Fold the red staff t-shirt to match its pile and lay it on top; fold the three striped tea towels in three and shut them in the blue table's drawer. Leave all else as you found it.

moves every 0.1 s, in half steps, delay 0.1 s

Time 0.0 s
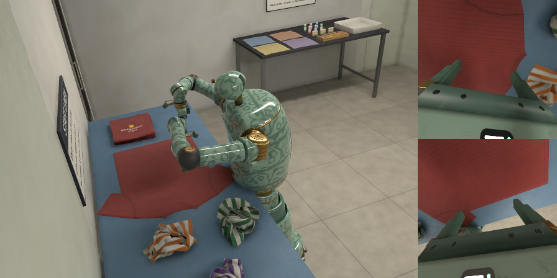C531 R445741695500600500481500598110e458702764 L445753625500600501519501402110e464699556

hold
R492490512500508500500 L502478487499500508500
R478478530500520500500 L504444468496500520500
R469468543500528500500 L506418455494500529500
R467466547500530500500 L508412451494500532500
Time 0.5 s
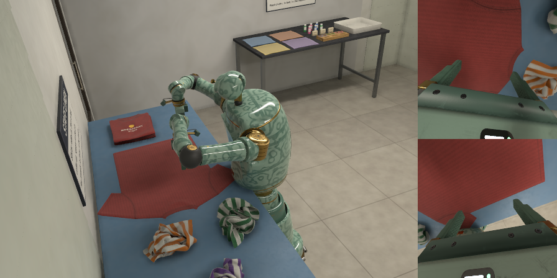C531 R442738699500600500490500600110e459702766 L445746621490600499519501402110e466695553

R466466549501530502500 L506412449494500532500
R464468547501530502500 L503412449492500531500
R466468546501528502500 L505412451492500531500
R466468546500530500500 L506412452492500531500
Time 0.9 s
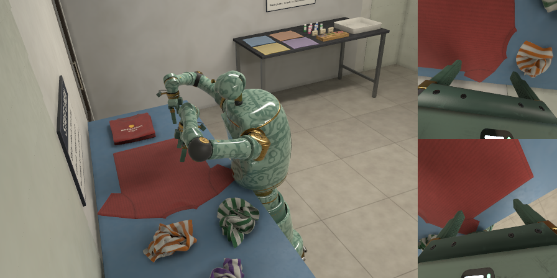C531 R434730710500600500515500599110e466699770 L447725609464593494519501402110e480679542

R466466546500530500500 L506410449492500531500
R464466547501530502500 L506410449494500532500
R466466546501530502500e514474504 L508410451494500532500e563476469
R466466546501530502500e514468501 L506410452491500532500
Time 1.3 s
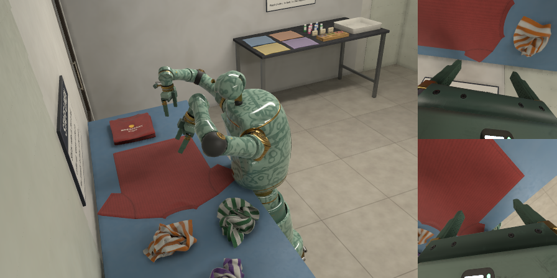C531 R427724719500600499533500594110e468698771 L448708600446584491519501402110e491672536

R466466549501530502500e513468499 L505408451491500532500
R466466549503530500500e511468498 L508408451494498532500
R466466546501530502500e512464495 L508408451494498532500
R466466546501528502500e506468492 L508408451494500532500
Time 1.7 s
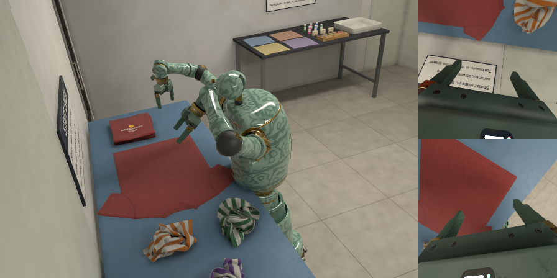C531 R419717729500600500553500585110e470691771 L449689590428568487519500402110e504669530

R475474535501522502500e501476492 L505432463494500524500
L504468483
R497498503
hold
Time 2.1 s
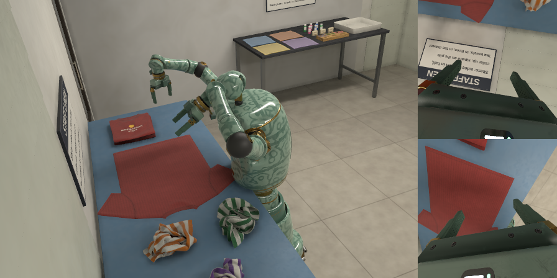C531 R415713735500600500564500577110e471686770 L450678583420558485519500402110e513669526

hold
R512500489500492500500 L507506508502500490500
R527500473500482500500 L514516522504500478500
R536500463500476500500 L519522531506500468500
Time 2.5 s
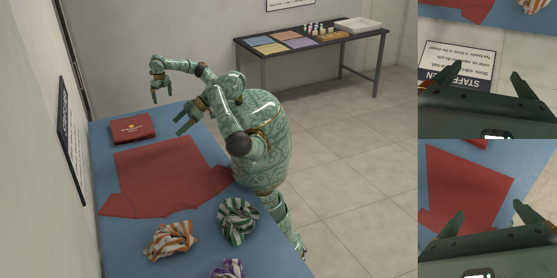C531 R416714733500600500560500580110e471686770 L451679585423562485519500402110e513669527

R539498460500474500500 L523522533508500464500
R540498457500472500500 L524522530507500462500
R540498457500472500500 L524522530507500462500
R541500459499472498500 L523524533508500464500
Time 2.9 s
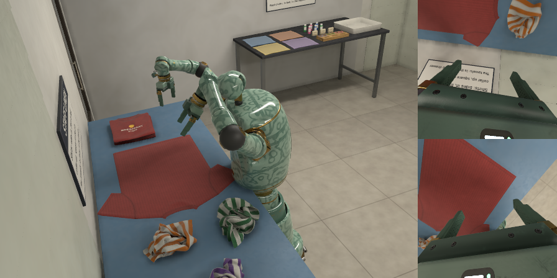C531 R426713723499600501541500591110e472686770 L456684592444582489519500402110e506663533

R539500460499472498500 L523522533508500464500
R538500459499474498500 L523520533507500465500
R538500459499474498500 L523520533505500463500
R539500460500474500500 L525520531507500462500
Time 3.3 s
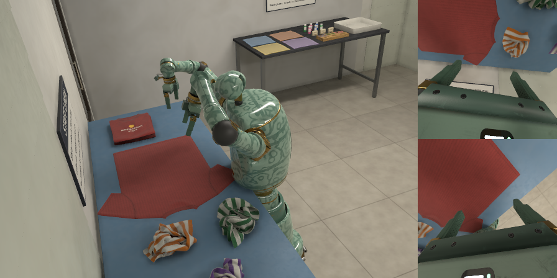C531 R433714716499600500525500597110e472686770 L460688598464593493519500402110e502662537

R539500460500472500500 L525518531508498464500
R540498457499472498500 L525518531508498464500
R540498457499474498500 L525518531508500464500
R529500469500480500500 L518512524506500473500
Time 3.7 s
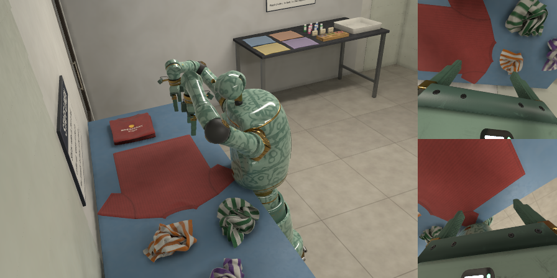C531 R441714707499600500505500600110e470684768 L465692605491600498519500402110e494662542

R515500487 L509506511502500487500
R506498498499498498500
hold
hold
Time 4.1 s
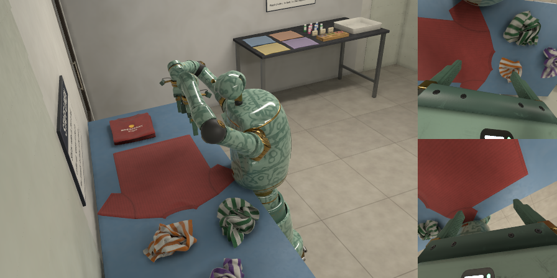C531 R444714704500600500499500600110e469683767 L467694607500600500519500402110e491663544

L500498500
R500500500
hold
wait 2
B498500501
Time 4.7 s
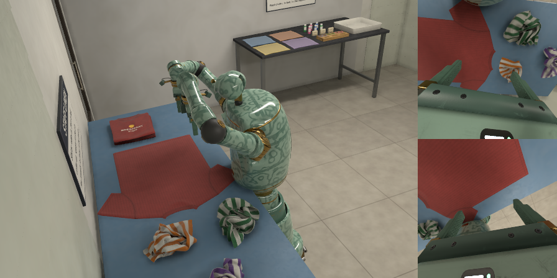C531 R444714704500600500499500600110e469684767 L467693607500600500519500402110e491663544

B491499502
B480498504
B469498506
B459497509
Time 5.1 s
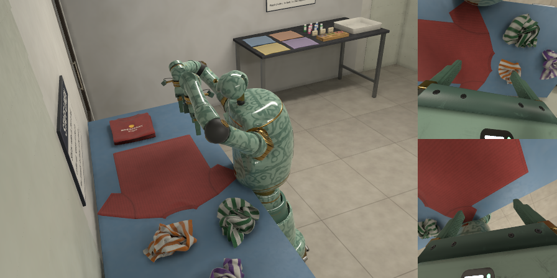C531 R448714705500600500498500600110e472684768 L472694608500600500520500402110e495663545

B451496511
B444495512
B439494513
B434494514
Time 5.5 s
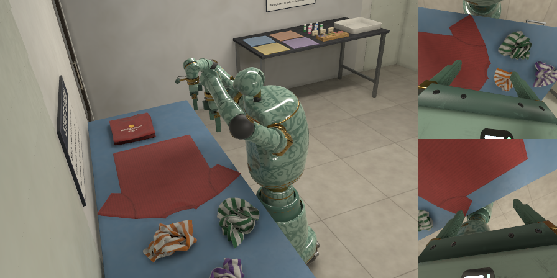C531 R467714708500600500495500600110e487684771 L494694611500600500523500403110e518663549

B431494515
B430494515
B432494515
B435494514
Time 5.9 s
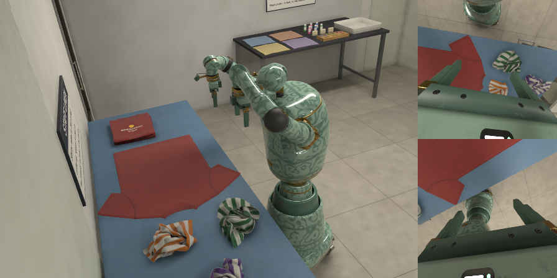C531 R493714712500600500490500600110e510684776 L525693618500600500527500404110e550663556

B439494513
B445495512
B452496511
B461497509
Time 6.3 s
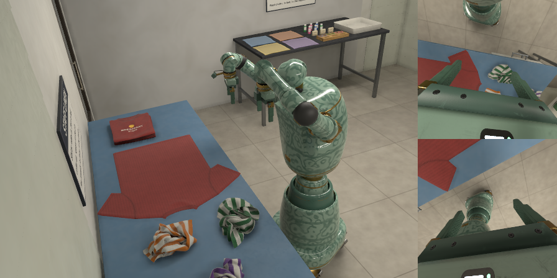C531 R515714718500600500487500599110e530684782 L550693624500600500531500405110e579663564

B470498506
B481498504
B492499502
hold
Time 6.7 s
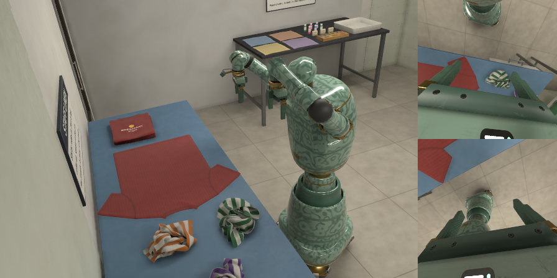C531 R525713720500600500485500599110e540684785 L562693627500600500532500405110e593663568

R496500498
hold
hold
hold
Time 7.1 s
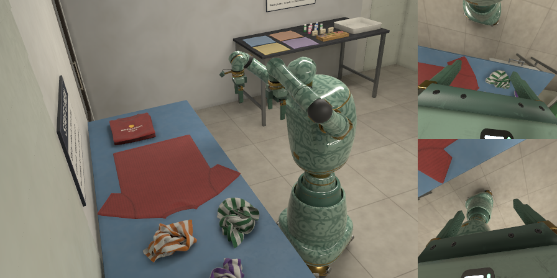C531 R524714720500600500485500599110e540684785 L561693627500600500532500405110e594663568

hold
hold
hold
hold
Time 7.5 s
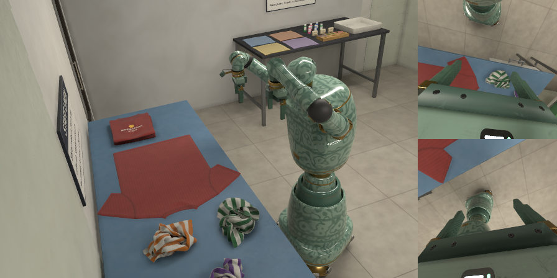C531 R524714720500600500485500599110e541683785 L561693627500600500532500405110e594663568

hold
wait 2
B502497500
B505490500
B509481500
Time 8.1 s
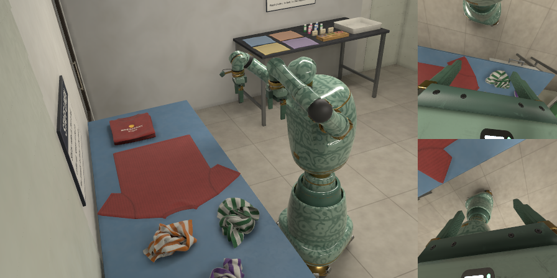C531 R524713720500600500485500599110e540683786 L561693627500600500532500405110e593663568

B513472500
B517464500
B521458500
B523453500
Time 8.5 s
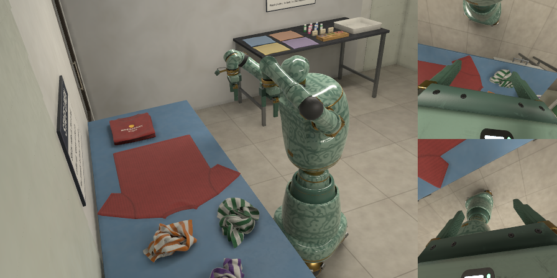C531 R514713731500600500485500599110e528683798 L551693637500600500532500405110e581663580

B525449500
B526446500
B527445500
B526446500
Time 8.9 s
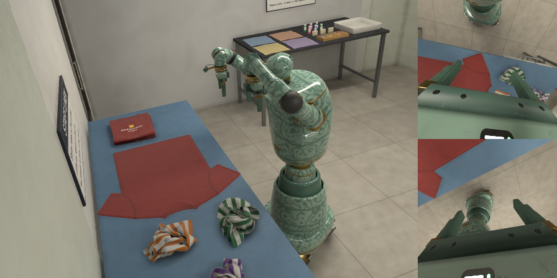C531 R499714746500600500485500599110e515683811 L536693652500600500532500405110e568663594

B525448500
B524451500
B522456500
B519462500
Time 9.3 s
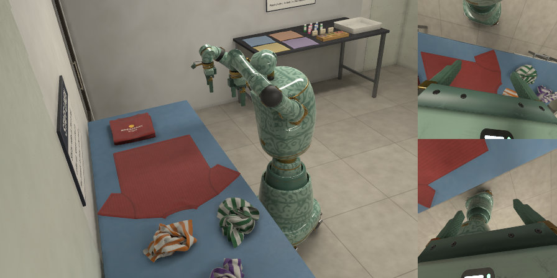C531 R482714763500600500485500599110e498683828 L518693670500600500532500405110e551663611

B515469500
B511478500
B506486500
hold
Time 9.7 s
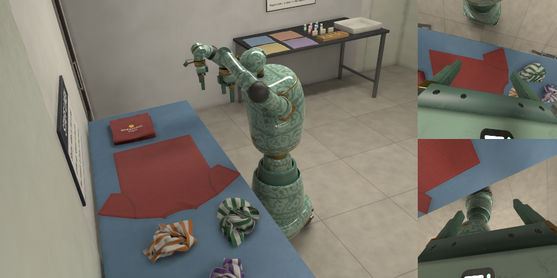C531 R471714774500600500485500599110e487684839 L507693681500600499532499405110e540663622

hold
hold
hold
hold
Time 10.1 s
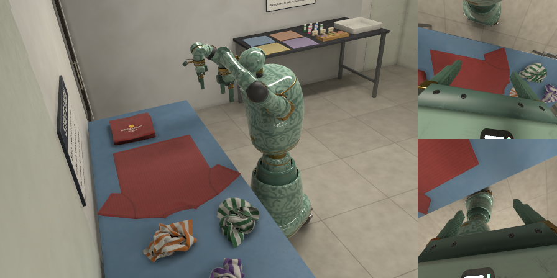C531 R470713775500600500485500599110e486683840 L507693682500600500532500405110e540663623

hold
hold
hold
hold
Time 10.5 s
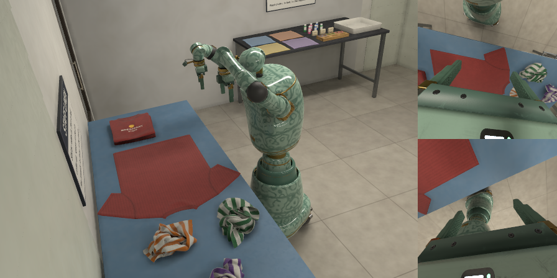C531 R470714775500600500485500599110e486683840 L507693682500600500532500405110e540663623

R496500498500500500494 L500504497500500500492
R470504489500502503500 L497532479498500504500
R438506477500504503489 L493562456498500507485
R421508471501504504500 L491578444498500510500
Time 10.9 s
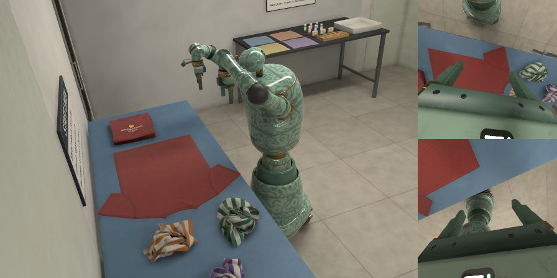C531 R464714773499600500486500599098e484683838 L506700678497600499532500405094e541668618

R420508472500504506494 L488580444498500510492
R422510475498506507500 L491578447497500508500
R421508474498506507494 L492578448497500508492
R420508472500504506500 L491578447497500508500
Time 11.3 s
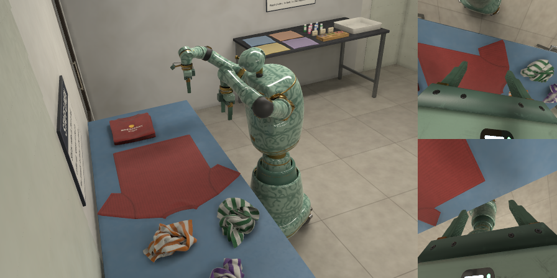C531 R449716768496600499489500599086e480682832 L504715667492600497533500405078e544676610

R421508471500504506494 L491578444497500508492
R422508472499504508500 L492578446498500510500
R426508477499504508500 L493572453498500510500
R453504486 L495544470
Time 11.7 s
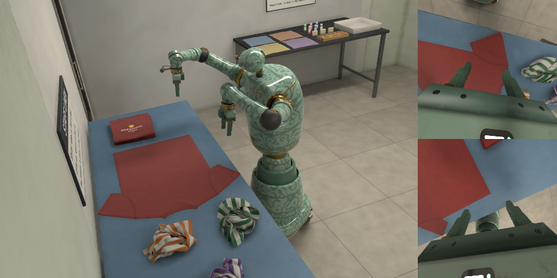C531 R430718761492600500493500600080e473681820 L501734655484599495533501406070e553690601

R482502495 L499516490
L501498502498500501500
hold
hold
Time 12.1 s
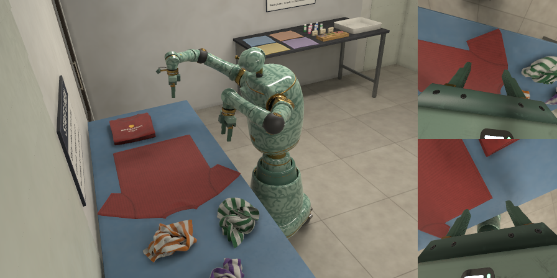C531 R428719761491600499493500600080e472681819 L501736653483598494533500406070e554692600

hold
hold
hold
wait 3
R509536498498496504494 L504526499500500497496
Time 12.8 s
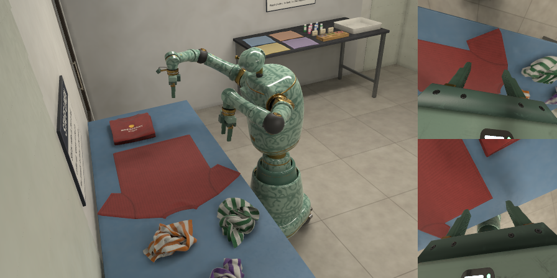C531 R428719760491600499493500600080e472681819 L501736653483598494533500406070e554691600

R517572495498492510488 L507550496500500497492
R523590496498488510500 L509562498502500496500
R523588496498488510494 L509560498502502496495
R523588496496488511500 L510560496502502496500
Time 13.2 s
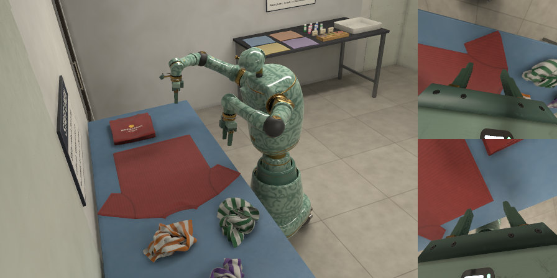C531 R431731760486599498488500599068e471688824 L502744653485599495533500406062e554696599

R522588494498488513494 L510560496500500497496
R523588496498488513500 L510560496502500496500
R523588496496488511494 L509560498503500497496
R523586496496488511500 L509560498503500497500
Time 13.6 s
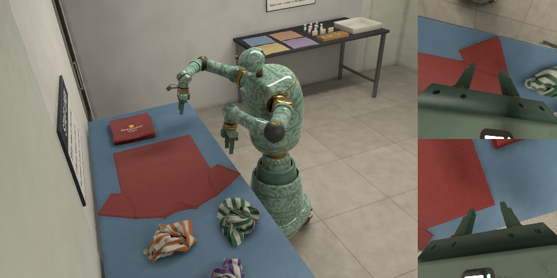C531 R436750759478597495479500598056e472698829 L504757652489599496532500405053e555702598

R523586496498488510494 L509560498500500497495
R522588494498488510500 L510560496500500497500
R522588494496490511500 L509560498502500496500
R514578495498494507500 L506562498
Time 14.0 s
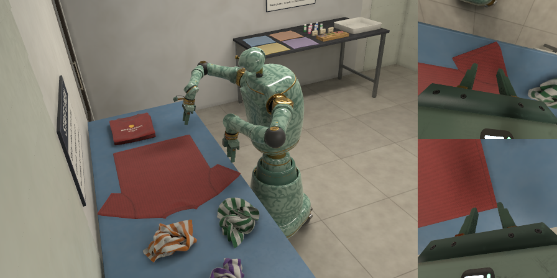C531 R441771757470595490470500595044e473710832 L506772651491600497532500405044e555710597

R503568497 L503564500
R497566497 L500564500
R499562498 L500560500
R502538499 L501536502
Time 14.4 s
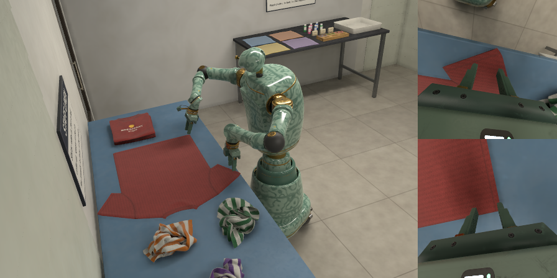C531 R442786756469594489468500595044e471716830 L506786651493600497532500405044e554716598

L503512500
hold
hold
hold
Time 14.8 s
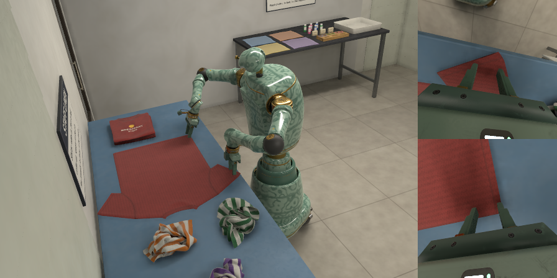C531 R442789756468594489468500595044e471717830 L506789651492600497532500405044e554717598

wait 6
R500502500 L500502500
R500506500 L500508500
R501508502 L501512502
R501506502 L501512502
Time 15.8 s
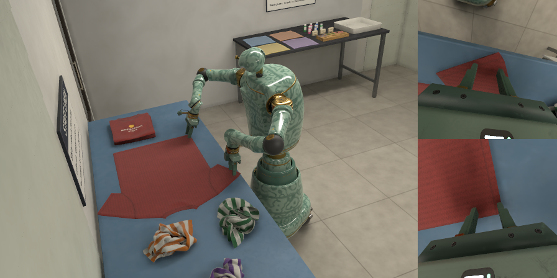C531 R441790756468594489468500595044e471718830 L506791651492600497532500405044e554717598

R501504502 L500510500
L500508500
R502500499 L501506502500500500497
R502502499 L501504502
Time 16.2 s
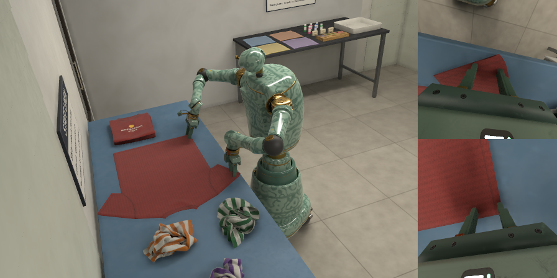C531 R442791756468594489468500595044e471718830 L506792651492600497532500405044e553718598

R500502500
R500502500 L502504499
hold
R500502500
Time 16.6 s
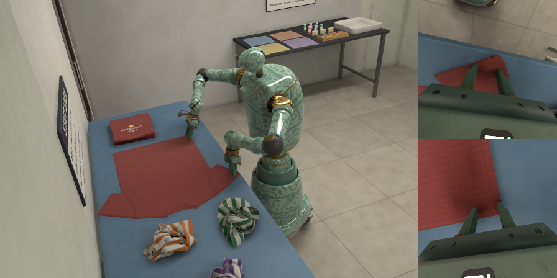C531 R442791756468594489468501595044e471718830 L506792651492600498532500405041e553718598

R500502500
R500500500501500502497
hold
hold
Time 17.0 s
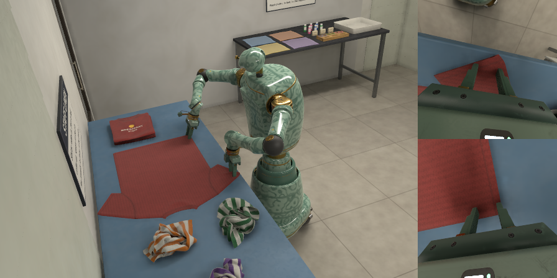C531 R441792756468594489468500595041e471718830 L506792651492600498532500405041e554718598

hold
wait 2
R502500499500500500494 L502504499500500500494
R502502499
R500504500
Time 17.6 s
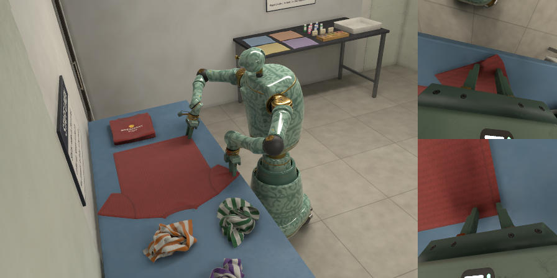C531 R442792756468594489468500595035e471718830 L506792651492600498532501405035e554718598

hold
R500502500500500500495 L502506499497500500495
hold
L503504500500500500500
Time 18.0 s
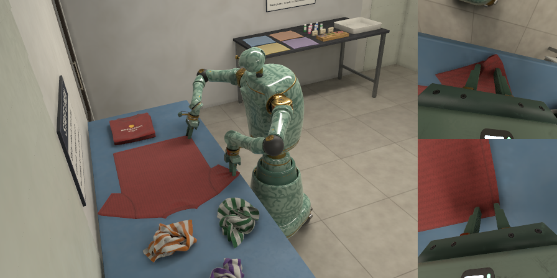C531 R441792756468594489468500595030e471719830 L506792651492600497532500405031e554718598

R500504500
R501504502500500500495 L502504499500500500494
hold
L500504500
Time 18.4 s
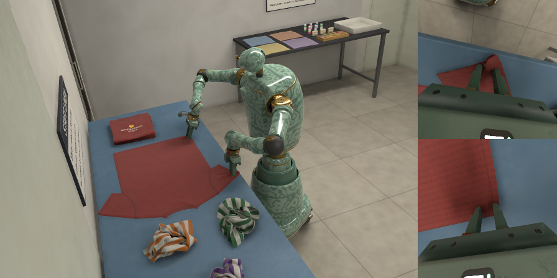C531 R441792756468594489468500595025e471719830 L506792651491600498532501405025e554718598

hold
R501504502500500500494 L500504500499500498495
hold
hold
hold
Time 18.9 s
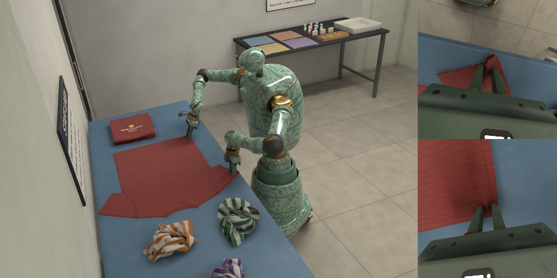C531 R442792756467594489468500595020e471719830 L506792651492600497532500405020e553718598

R500504500500500497495 L502504499500500500494
hold
R501504502500500500500
hold
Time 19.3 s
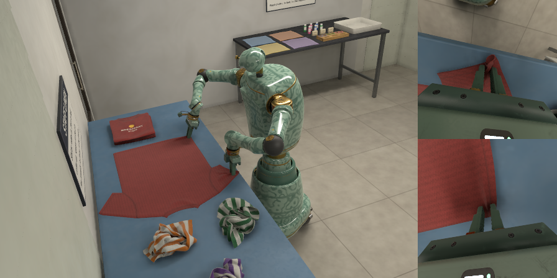C531 R441792756468594489468500595015e471719830 L506792651492600498532500405014e554718598

R501504502500500500494 L502504499500500500495
hold
hold
hold
R500506500502500499497 L500504500499500498497
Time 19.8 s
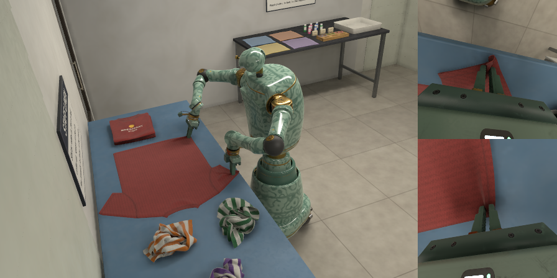C531 R442792756467594489468500595009e471719830 L506792651492600498532501405010e554718598

hold
R500504500
hold
hold
R501504502500500500490
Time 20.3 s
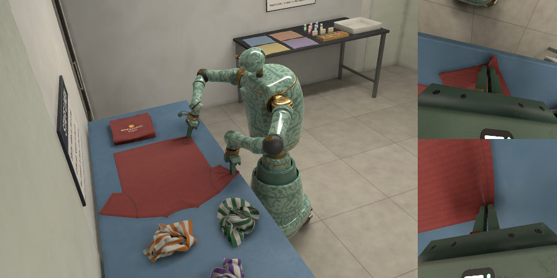C531 R441792756468594489468500595005e471719830 L506792651492600497532500405005e553718598

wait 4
R500506500
hold
R501504502
hold
hold
hold
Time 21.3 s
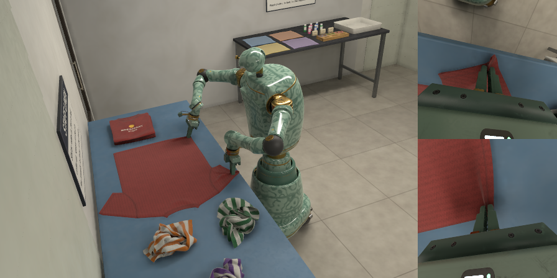C531 R441792756467594489468500595004e471719830 L506792651492600497532500405005e553718598

hold
hold
R500506500
hold
R501504502
hold
hold
hold
hold
R500506500
hold
R501504502
hold
hold
hold
hold
hold
R500506500
hold
R501504502
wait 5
R500506500
hold
R501504502
hold
hold
hold
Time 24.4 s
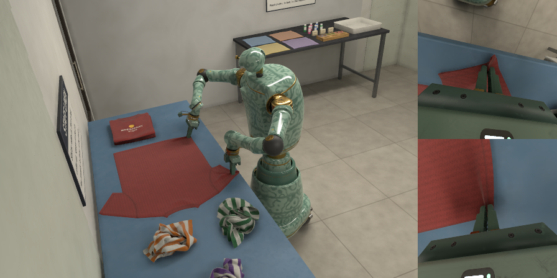C531 R441792756467594489468500595004e471719830 L506792651492600497532500405005e553718598

hold
hold
hold
R500506500
hold
R501504502
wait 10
R495492497500500494500 L489480496
R488480495502500490500 L475454490
R483472493503500492500 L464438486
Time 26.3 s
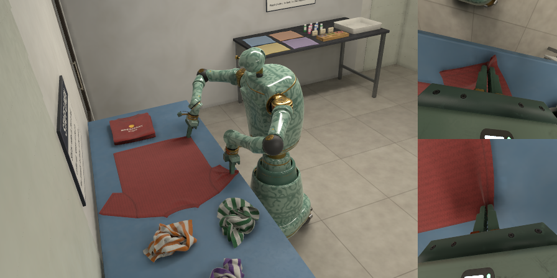C531 R441791756470595489468501595004e471718830 L504790651492600497532500405005e553718598

R483470493503500492500 L461438486
R481470493503500492500 L458440486499500498500
R478472493503500492500 L454442484500500497500
R476474491503500492500 L450446483
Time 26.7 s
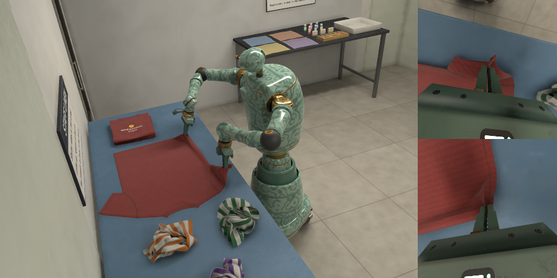C531 R437785755476597491467500595004e469715827 L496777648493600497532500405005e551711599

R476474491502500493500 L449450481
R474476491502502493500 L445454479500500497500
R474480491503502492500 L440458480
R471484491503500492500 L438464480
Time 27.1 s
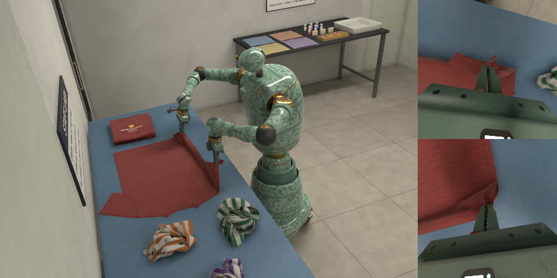C531 R431780753482598493468501595004e467712823 L484766643495600498532500405005e545706601

R470484489503500492500 L436468479
R470484489503500492500 L435472477500500500500
R470488489503500495500 L434478476
R470492489503500495500 L434486476499500498500
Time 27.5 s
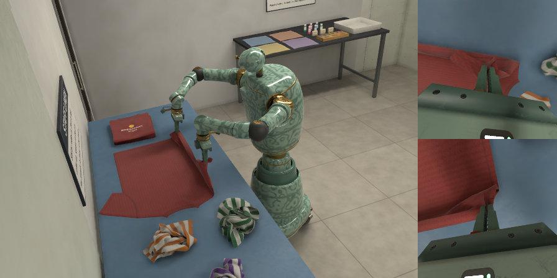C531 R425777750488599495468500595004e464710816 L470760639496600499532500405005e538702605

R470494489502500493500 L436490479
R481496493502500496500 L458494486500500500500
hold
hold
